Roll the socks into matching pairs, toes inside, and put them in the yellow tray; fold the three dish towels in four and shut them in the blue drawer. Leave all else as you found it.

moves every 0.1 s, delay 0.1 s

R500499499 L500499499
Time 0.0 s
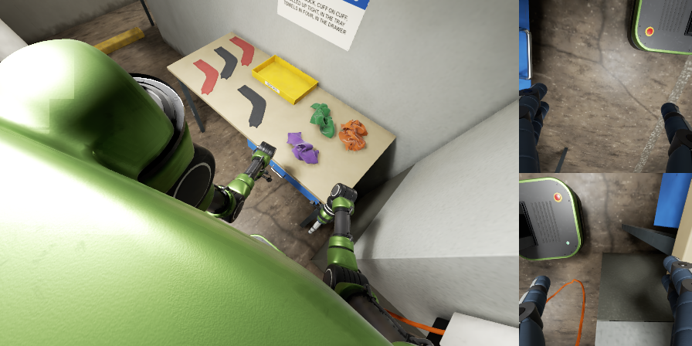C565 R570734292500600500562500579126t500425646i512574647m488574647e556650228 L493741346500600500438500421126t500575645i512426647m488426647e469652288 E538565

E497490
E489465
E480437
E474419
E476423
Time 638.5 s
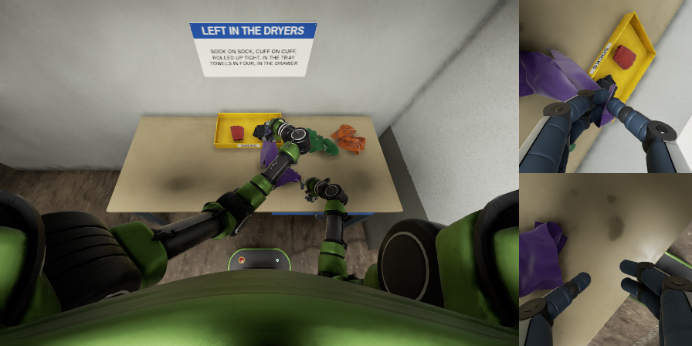C563 R560725335490598516553519417034t500474645i512525647m488525647e554654230 L512674388468583546453444568000t500510647i512496647m488493648e482639284 E500563

R459507513499506499500
R460509518498505500500
R461512524498505500500
R462514527498505499500
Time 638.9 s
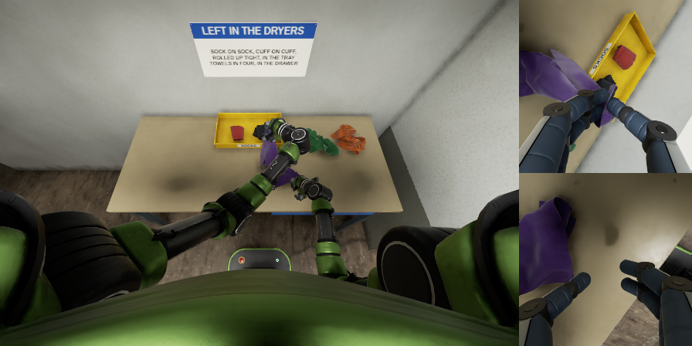C563 R547728339492599515548517414034t500474645i512525647m488525647e557654231 L512674388468583546453444568000t500510647i512496647m488493648e482639285 E500563

R464515529498505499500
R467515529499505499500
R473513525499504499500
R478510520499503500500
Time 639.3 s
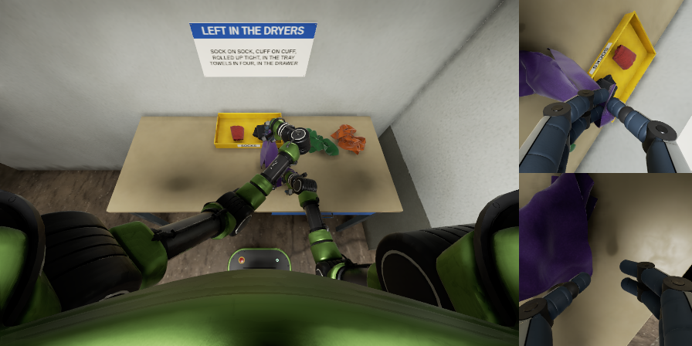C563 R536733348494599513543514411034t500474645i512525647m488525647e558655242 L512674388468583546453444568000t500510647i512496647m488493648e482639284 E500563

R486506513
R492502506500501500500
hold
R499499500
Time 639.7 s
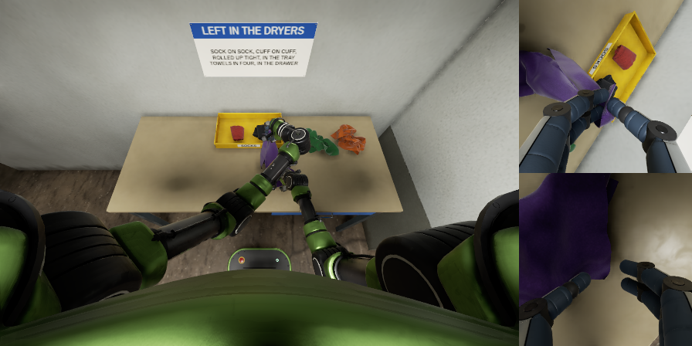C563 R531735353494599512541513410034t500474645i512525647m488525647e557655249 L512674388468583546453444568000t500510647i512496647m488493648e482639284 E500563

hold
hold
R498502500499500500500
R497504501
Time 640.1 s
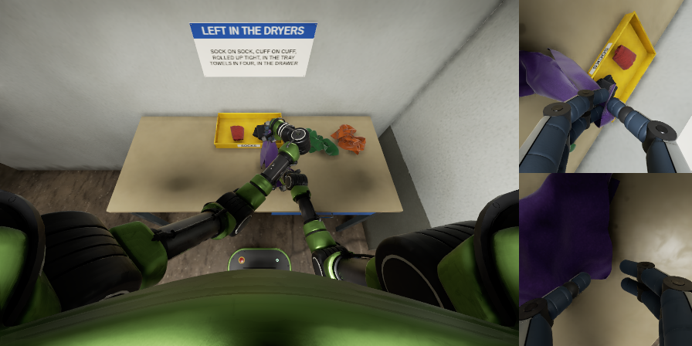C563 R531735353494599512541514410034t500474645i512525647m488525647e556655249 L512674388468583546453444568000t500510647i512496647m488493648e482639284 E500563

R496508502498500499500
R495510503498500498500
R495512504497500498500
R495513504496500498500
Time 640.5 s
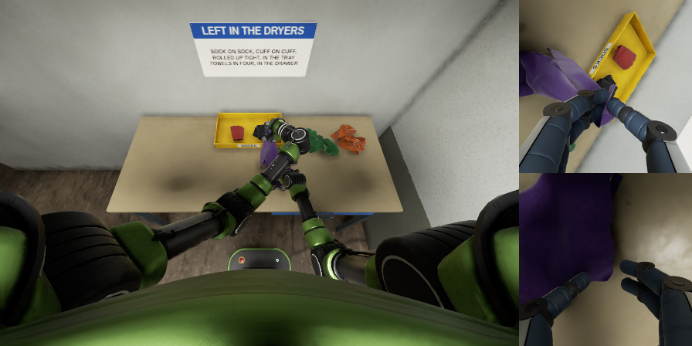C563 R530738354496599510541511409034t500474645i512525647m488525647e556655253 L512674388468583546453444568000t500510647i512496647m488493648e482639284 E500563

R496512503496500498500
R497512502495500498500
R498510501495500498500
R498509500495500498500
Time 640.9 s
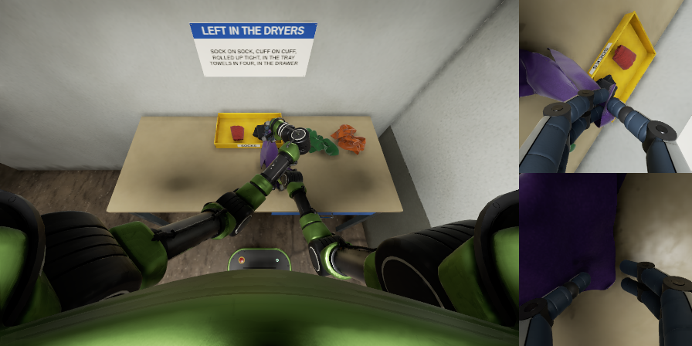C563 R529742355497600506541506409034t500474645i512525647m488525647e555654257 L512674388468583546453444568000t500510647i512496647m488493648e482639284 E500563

R499507500496500498500
R499505500
R499502500498500499500
hold
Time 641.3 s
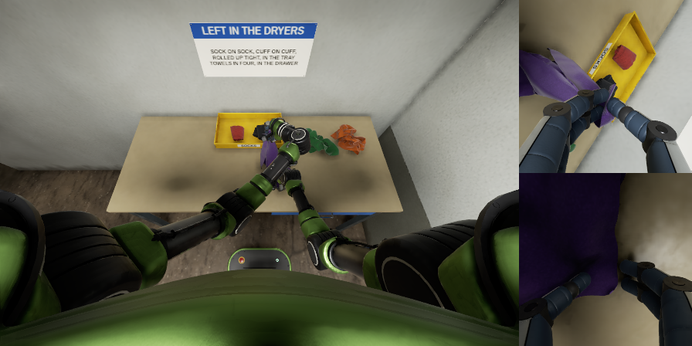C563 R529744355499600502541502409034t500474645i512525647m488525647e554654261 L512674388468583546453444568000t500510647i512496647m488493648e482639284 E500563

hold
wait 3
Ri500500499
Rt500505500i500494500m500495500
Ri500495500
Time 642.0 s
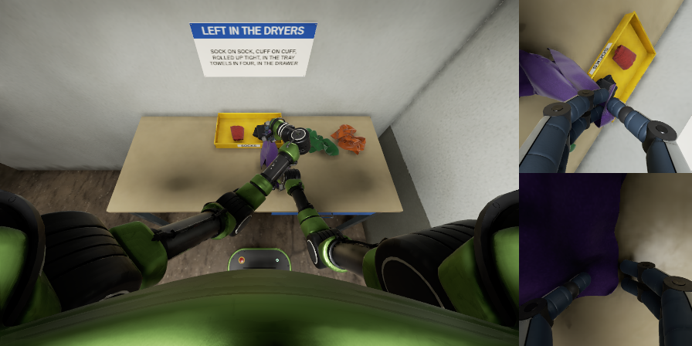C563 R529744355500600500541500409034t500474645i512525647m488525647e553654262 L512674388468583546453444568000t500510647i512496647m488493648e482639284 E500563

R500500499501500500500t500505500
Rt500505500i500495500m500495500
R499501500t500505500i500495500m500495500
Rt500505500i500495500m500495500
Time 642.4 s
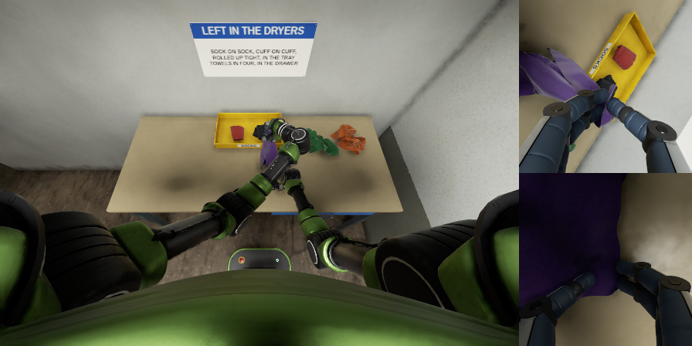C563 R529744355500600501541501409024t500480645i512520647m488520647e554654261 L512674388468583546453444568000t500510647i512496647m488493648e482639284 E500563

Rt500505500i500495500m500495500
R499500500t500505500i500495500m500495500
Rt500505500i500495500m500495500
R499500500501500501500t500505500i500495500m500495500
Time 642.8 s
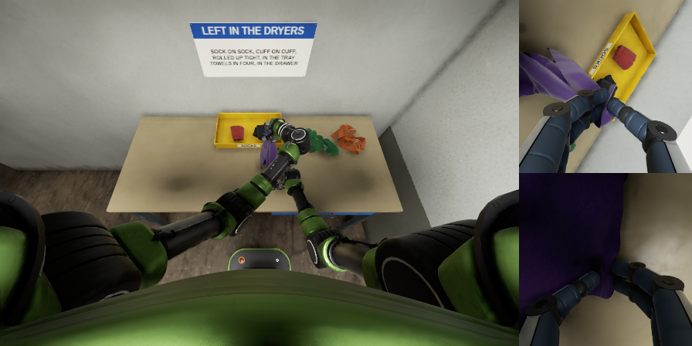C563 R529744356500600501541501409012t500485645i512515647m488515647e553653262 L512674388468583546453444568000t500510647i512496647m488493648e482639284 E500563

Rt500505500i500495500m500495500
Rt500505500i500495500m500495500
R499500499t500505500i500495500m500495500
R499501500t500505500i500495500m500495500
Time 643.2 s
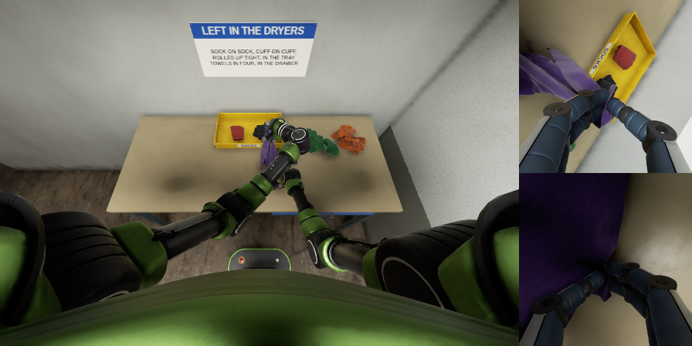C563 R529744356499600502541502409001t500491645i512509647m488509647e554653262 L512674388468583546453444568000t500510647i512496647m488493648e482639284 E500563

Rt500505500i500495500m500495500
Rt500506500i500494500m500494500
Rt500501499i500493499m500493499
Rt500508496i500493497m500493497
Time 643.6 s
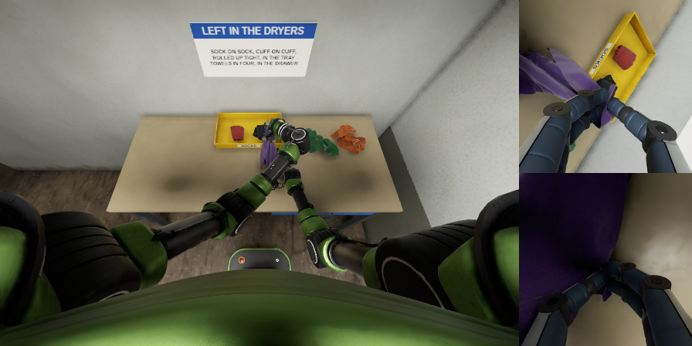C563 R528744357499600502541503409000t500494647i512507648m488507648e553653262 L512674388468583547453444568000t500510647i512496647m488493648e482639284 E500563

Rt500518491i500486493m500485493
Rt500526485i500480489m500480489
Rt500527485i500479489m500479489
hold
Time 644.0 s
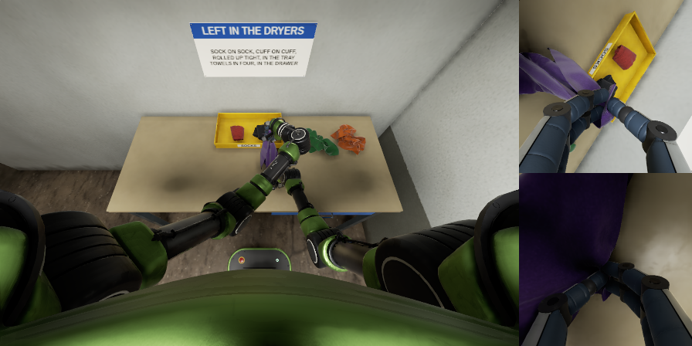C563 R526743364499600502541502409000t500494646i512505647m488506647e551653269 L509673395468583546453444568000t500510647i512496647m488493648e479638291 E500563

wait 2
R501496498501498500500 L493498497
R502490498502496501500 L487498494500501500500
R505480498503493501500 L477497491500502500500
R506472499504491502500t500525485 L470495487500503500500
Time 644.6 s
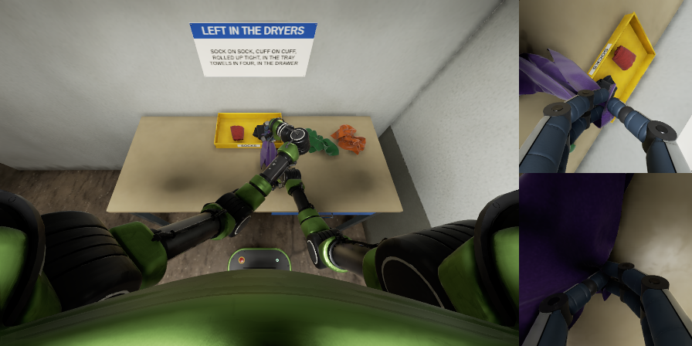C563 R529744356499600503542503409000t500495646i512505647m488506647e554654261 L511674387468583546453444568000t500510647i512496647m488493648e481640283 E500563

R508465499504489502500 L464494484501503500500
R509462498505487502500 L461493482501503500500
R509459498506487500500 L460494479501504500500
R509458497508487498500 L459494478501504501500
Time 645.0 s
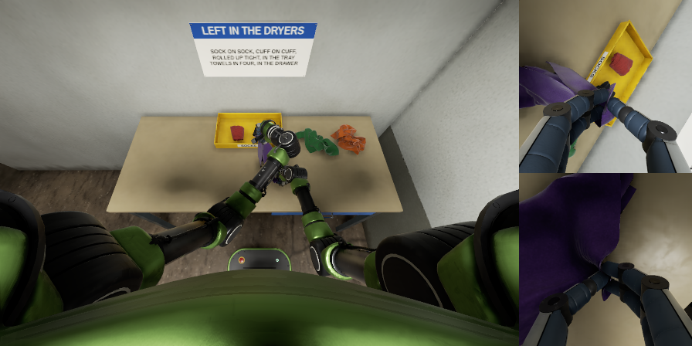C563 R531734356496600507552508415000t500495646i512505647m488506647e555654256 L502672383470583548455444569000t500510647i512496647m488493648e473645277 E500563

R509457496509488496500 L458493475501504501500
R509456494510488495500 L458492474502503501500
R509456492510488495500 L458492472502503501500
R509456491510488494500 L459492471502503501500
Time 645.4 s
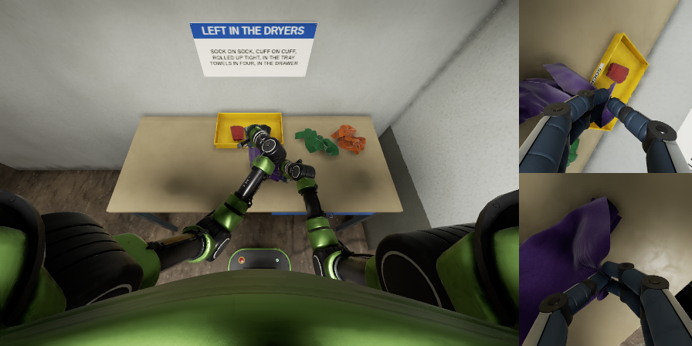C563 R534721356497599515563513423000t500495646i512505647m488506647e557655249 L489671377472582550459443571000t500510647i512496647m488493648e463651267 E500563

R508456490510489494500 L461492470502503501500
R508455490510489494500 L464491471502504501500
R506455491510489494500 L468491472502504501500
R505456491510489495500 L471490474502504502500
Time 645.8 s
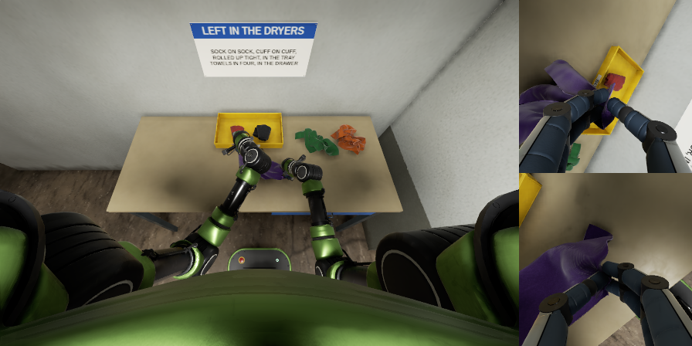C563 R537708354501597526573517433000t500495646i512505647m488505647e558655241 L477668368473581552462441571000t500510647i512496647m488493648e454654256 E500563

R502456491510489495500 L476490476
R501456491509489496500 L479489478501503501500
R500455492509490496500 L482489479501503501500
R500455493508490496500 L484489480501503501500
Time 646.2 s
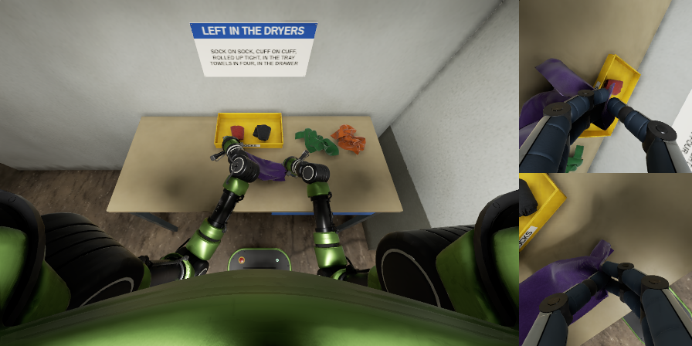C563 R535693358502593536581520445000t500495646i512505647m488505647e556654243 L466664368474580555465439571000t500510647i512496647m488493648e446654252 E500563

R500455493509490496500 L485489480502503501500
R501455493509490496500 L485488481502503501500
R501456492509490497500 L486487482502503501500
R500456493508490497500 L488486482
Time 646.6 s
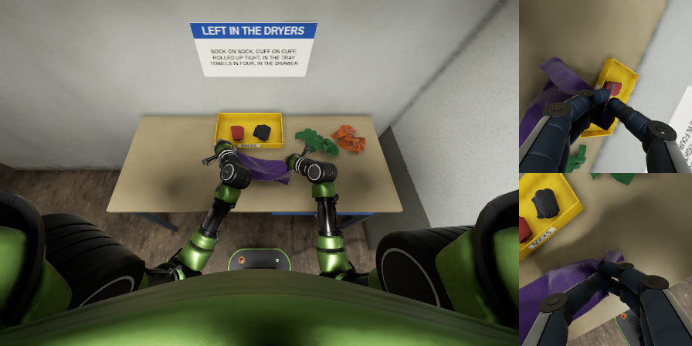C563 R536679357501589545587521456000t500495646i512505647m488505647e556654240 L462661362475578557468438572000t500510647i512496647m488493648e442654245 E500563

R500456493508491497500 L490486483501503501500
R500455494508491497500 L492485484502503501500
R500457494508491497500 L493486486
R500460494508491497500 L495486487502503500500
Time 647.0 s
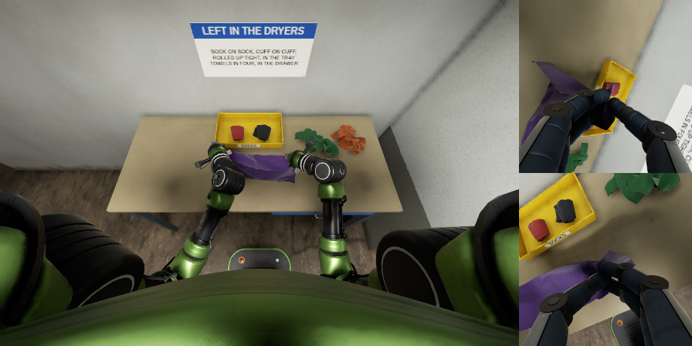C563 R536666355499585553592521467000t500495646i512505647m488505647e556654240 L458657357476577558471437572000t500510647i512496647m488493648e439653240 E500563

R500466494507492497500 L496488489501502500500
R500473495505494498500 L498490491501502500500
R500482496
hold
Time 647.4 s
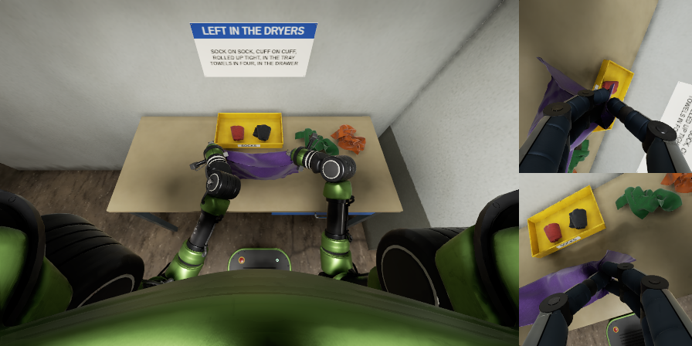C563 R536654354497581559595521477000t500495646i512505647m488505647e556654241 L457653354477577560473436571000t500510647i512496647m488493648e437653236 E500563

hold
L500499499
hold
hold
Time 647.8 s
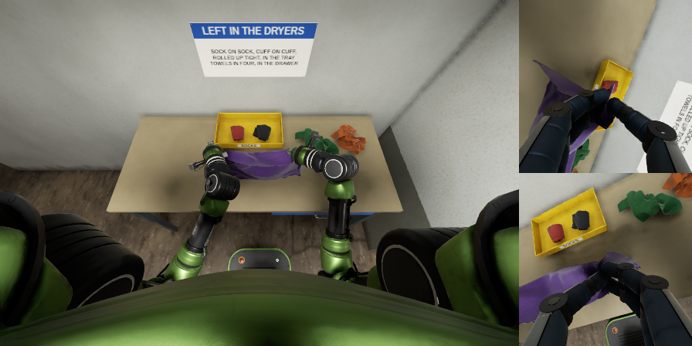C563 R536652354496580560595521478000t500495646i512505647m488505647e556654242 L457652353478576561473435571000t500510647i512496647m488493648e437653236 E500563

hold
R500499499501500500500
hold
hold
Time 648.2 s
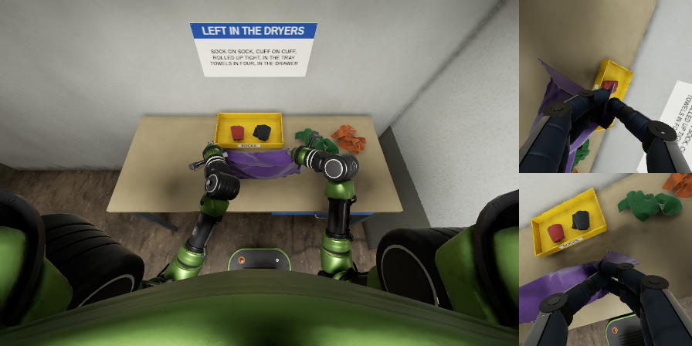C563 R536652354496580560595521478000t500495646i512505647m488505647e556654242 L457652353478576561473435571000t500510647i512496647m488493648e437653236 E500563

B500502500
B500509500
B499519500
B499530500
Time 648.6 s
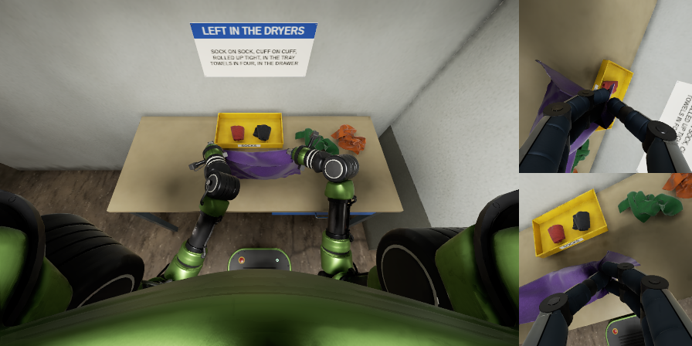C563 R535652354496580560595521479000t500495646i512505647m488505647e554654241 L456652353477576561473435571000t500510647i512496647m488493648e436653236 E500563

R494499498500500499500 B499540500
B499549500
B499556500
B498561501
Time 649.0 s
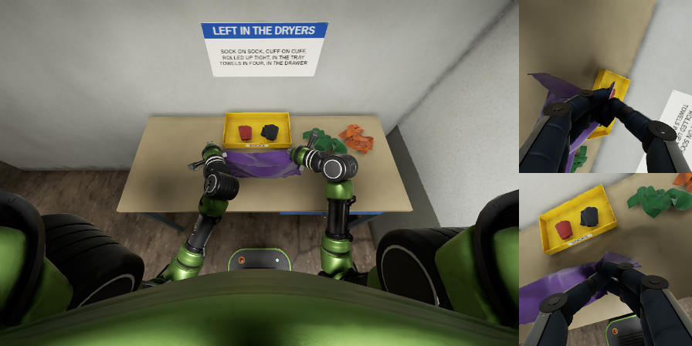C564 R531654347496580560595521479000t500495646i512505647m488505647e551656235 L452654347477576560473435571000t500510647i512496647m488493648e432655229 E500563

B498565501
B498567500
B498567500
B498566500
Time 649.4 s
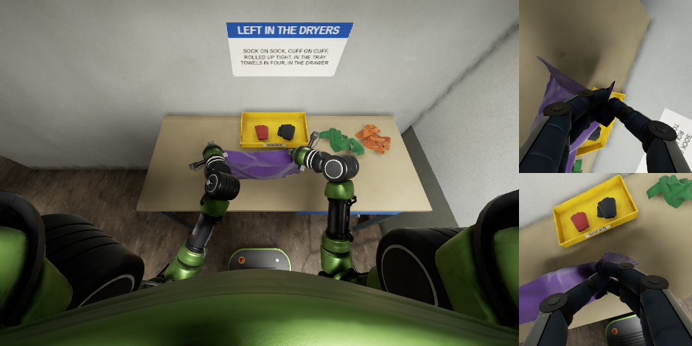C563 R531652348497580560595521477000t500495646i512505647m488505647e549653236 L452652349478576561474435572000t500510647i512496647m488493648e430652232 E500563

B498563501
B499559500
B499552500
B499545500
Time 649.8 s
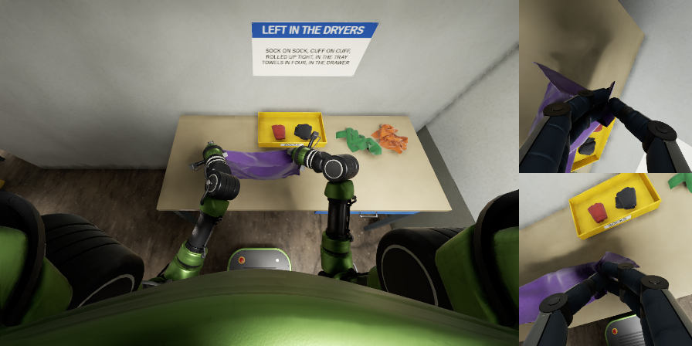C563 R533656345497580560595520477000t500495646i512505647m488505647e552657232 L454656345478576561474436572000t500510647i512496647m488493648e434656228 E500563

B499536500
B499526500
B499515500
hold
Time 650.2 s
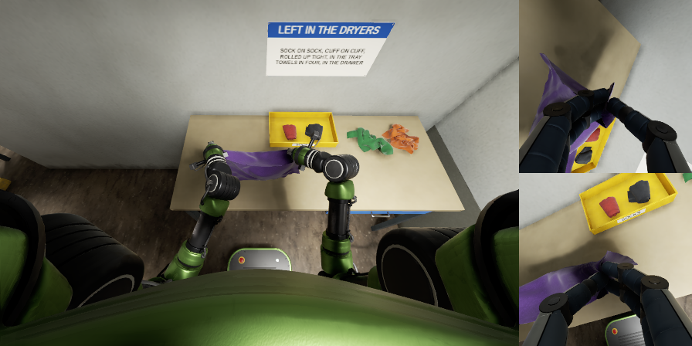C564 R537655343498580560595520476000t500495646i512505647m488505647e555656230 L458655344479576561475436572000t500510647i512496647m488493648e436655227 E500563

hold
hold
hold
hold
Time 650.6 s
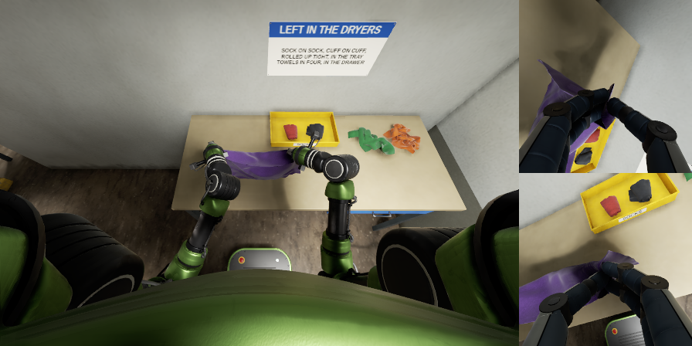C563 R543657349497580560595521478000t500495646i512505647m488505647e562658237 L464657349478576561473435572000t500510647i512496647m488493648e443657232 E500563

hold
hold
hold
hold
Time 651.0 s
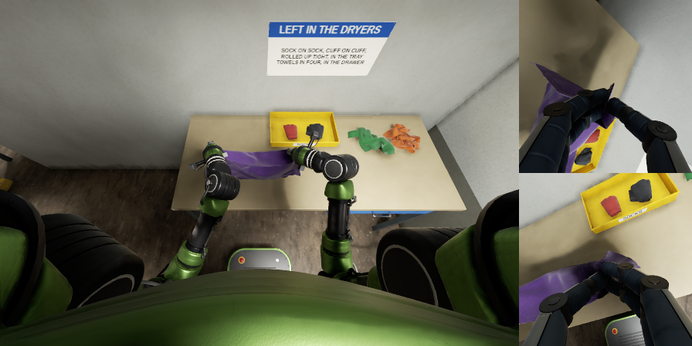C563 R541657349497580560595520478000t500495646i512505647m488505647e561658237 L463657349478576561473435572000t500510647i512496647m488493648e443657232 E500563

hold
L500499499
R502499499 L498499499
R503499499 L496499499
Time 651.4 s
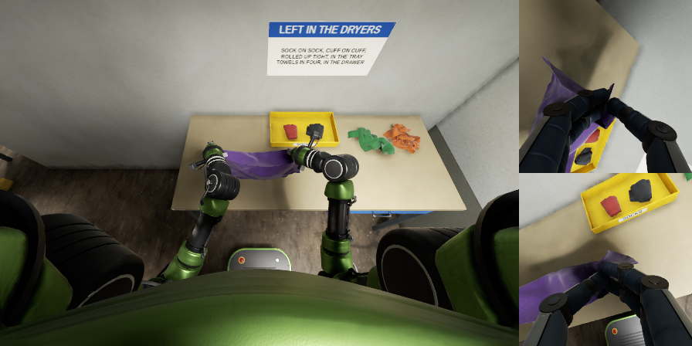C563 R542657349497580560595520478000t500495646i512505647m488505647e561658237 L463657349478576561473435572000t500510647i512496647m488493648e442657232 E500563

R504499499 L495499498
R505499498 L495500498
R505500498 L495500499
R504500498 L496499499
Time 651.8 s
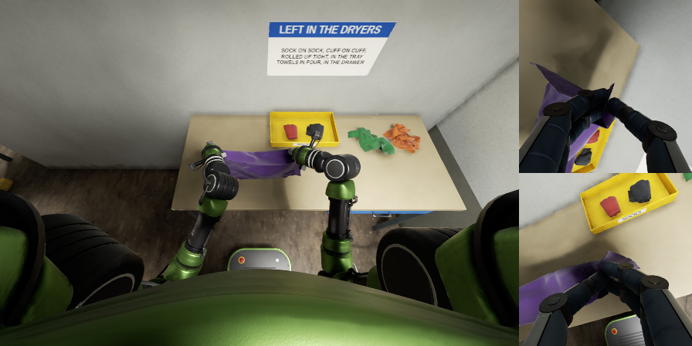C563 R543657349497580560595520478000t500495646i512505647m488505647e561658237 L462657349478576561473435572000t500510647i512496647m488493648e443657231 E500563

R503500499 L496499499
R502499499
hold
hold
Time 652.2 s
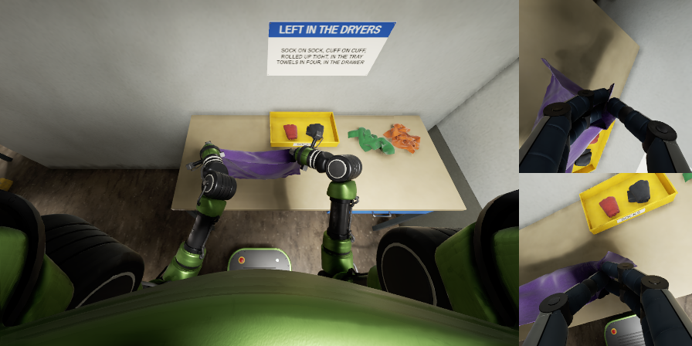C563 R544657349496580560595520478000t500495646i512505647m488505647e561658237 L460657349478576561473435572000t500510647i512496647m488493648e442657230 E500563

hold
hold
hold
hold
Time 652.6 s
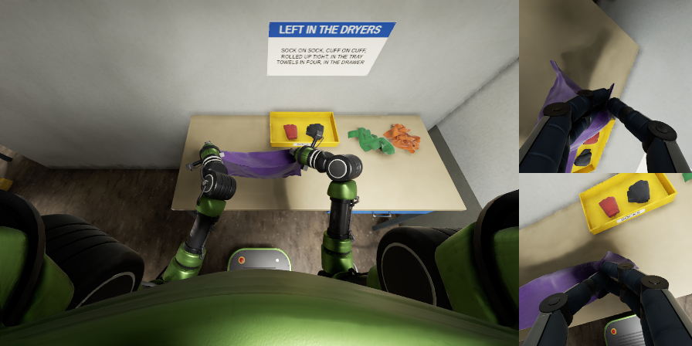C563 R544657349497580560595520478000t500495646i512505647m488505647e561658237 L460657349478576561473435572000t500510647i512496647m488493648e443657230 E500563

hold
hold
hold
hold
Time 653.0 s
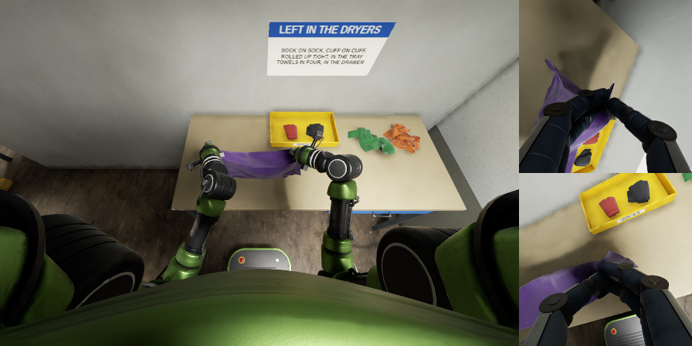C563 R544657349497580560595520478000t500495646i512505647m488505647e561658237 L460657349478576561473435572000t500510647i512496647m488493648e443657230 E500563

hold
hold
hold
hold
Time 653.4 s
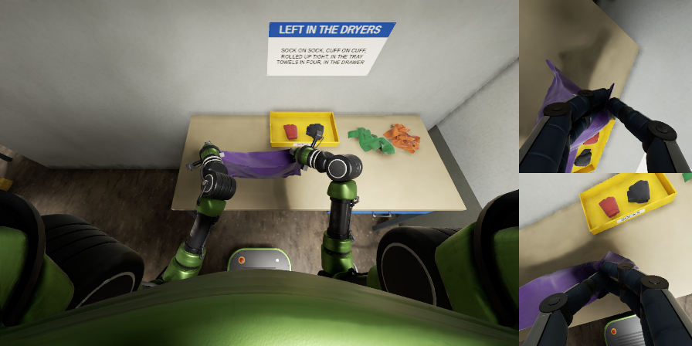C563 R544657349497580560595520478000t500495646i512505647m488505647e561658237 L460657349478576561473435572000t500510647i512496647m488493648e443657230 E500563

hold
hold
hold
hold
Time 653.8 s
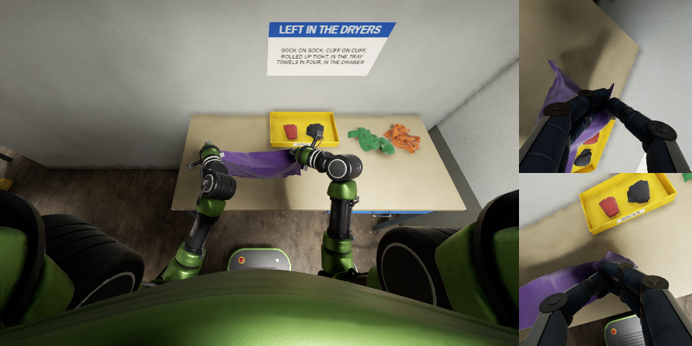C563 R544657349497580560595520478000t500495646i512505647m488505647e561658237 L460657349478576561473435572000t500510647i512496647m488493648e443657230 E500563

hold
hold
hold
hold
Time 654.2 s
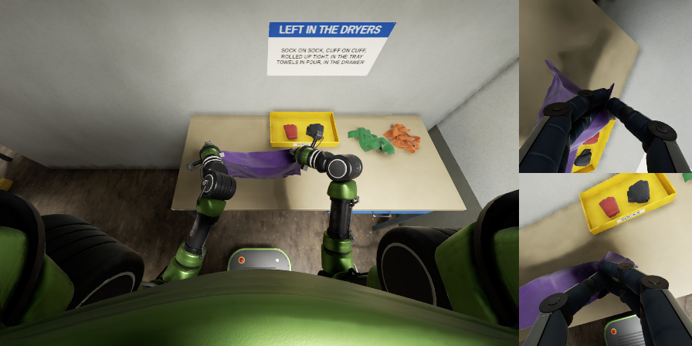C563 R544657349497580560595520478000t500495646i512505647m488505647e561658237 L460657349478576561473435572000t500510647i512496647m488493648e443657230 E500563

hold
R502500499 L499499499
R504500499 L498499499
R507500498 L495499499
R508499498 L494499498
R510499498 L492500498
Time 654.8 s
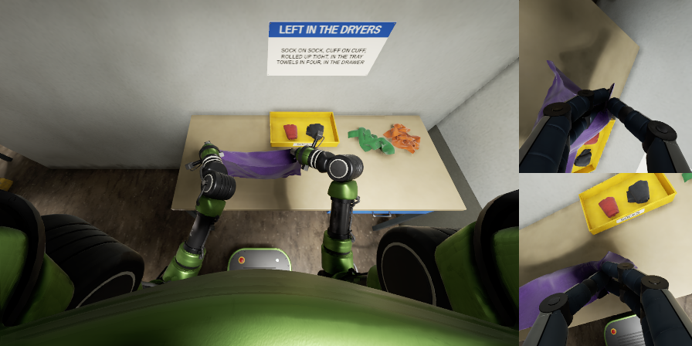C563 R545657349496580560595520478000t500495646i512505647m488505647e561658237 L460657349478576561473435572000t500510647i512496647m488493648e443657230 E500563

R510499499 L493500498
R509499499 L493500499
R507500499 L494499499
L496499499
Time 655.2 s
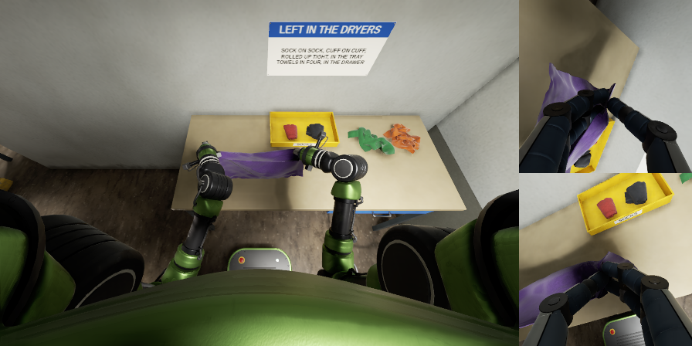C563 R548657349496580560595521478000t500495646i512505647m488505647e560658237 L458657349478576561473435572000t500510647i512496647m488493648e443657229 E500563

R502499499
hold
hold
hold
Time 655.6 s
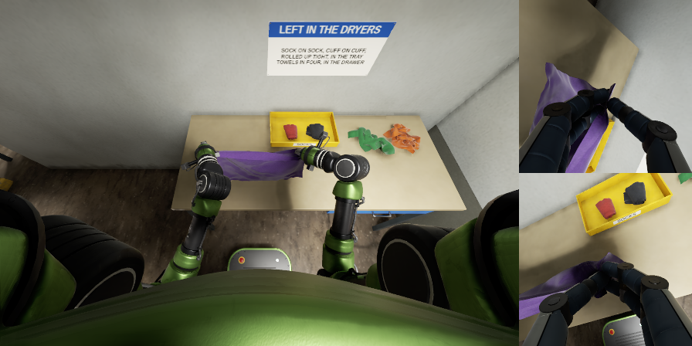C563 R549657349496580560595520478000t500495646i512505647m488505647e560658237 L457657349478576561473435572000t500510647i512496647m488493648e443657228 E500563

hold
hold
R500502492 L500502492
R500505485 L500505485
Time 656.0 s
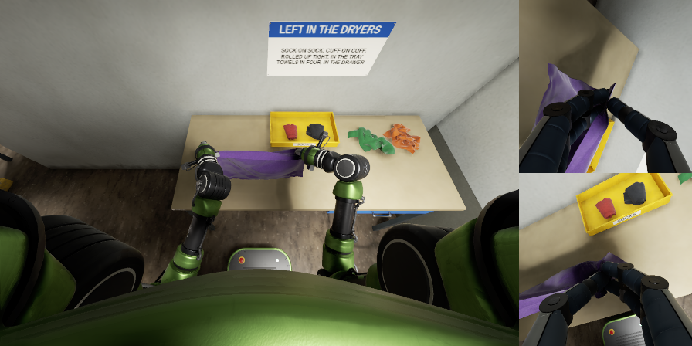C563 R549657349497580560595520478000t500495646i512505647m488505647e560658237 L457657349478576561473435572000t500510647i512496647m488493648e443657228 E500563

R500509474 L500509474
R499513466 L500512466
R499516460 L500516460
R499519457 L500518458
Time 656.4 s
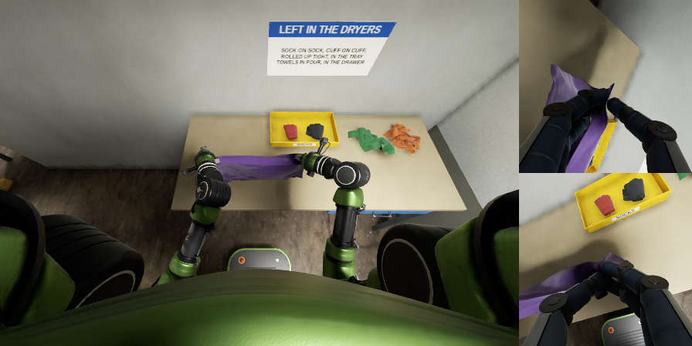C564 R544657337498580560595521476000t500495646i512505647m488505647e552655223 L452657338479576561475435572000t500510647i512496647m488493648e432653218 E500563

R499521458 L501520458
R499523460 L500522460
R500523462 L500523462
R500524465 L500525465
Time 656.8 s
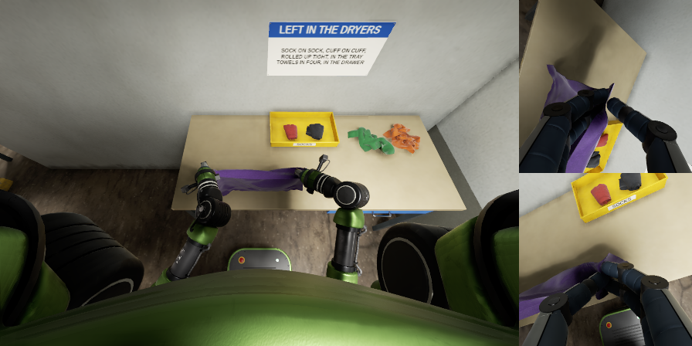C563 R549666330496580560595521478000t500495646i512505647m488505647e555650209 L457666330478576561473435571000t500510647i512496647m488493648e426648211 E500563

R500525466 L500526467
R500527467 L500527468
R500529468 L500528468
R500529469 L500529469
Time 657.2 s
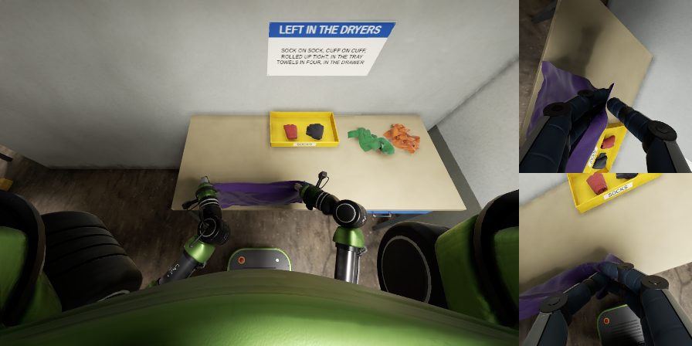C563 R549673321496580560595521478000t500495646i512505647m488505647e553645199 L457673320478576561473435571000t500510647i512496647m488493648e417644210 E500563

R500527475 L500530472
R500518483 L500530476
R501510492 L500522484
hold
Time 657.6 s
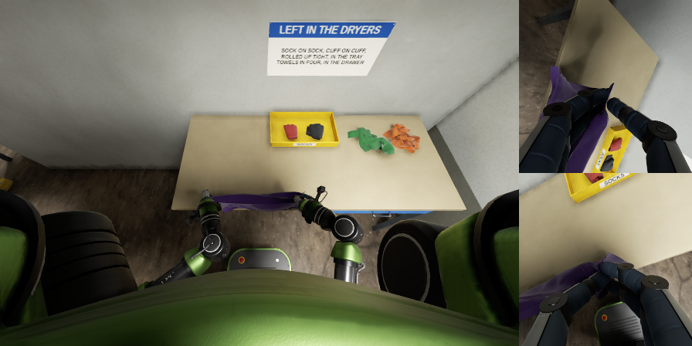C563 R549681312497580560595520478000t500495646i512505647m488505647e548639191 L457682311478576561473435571000t500510647i512496647m488493648e405640215 E500563

L501505497
hold
hold
hold
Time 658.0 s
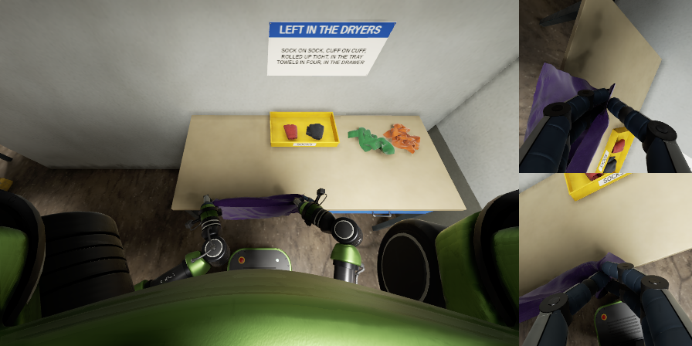C563 R549682311497580560595520478000t500495646i512505647m488505647e547638190 L457685309478576561473435571000t500510647i512496647m488493648e403640217 E500563

hold
R500500500
L500500501
hold
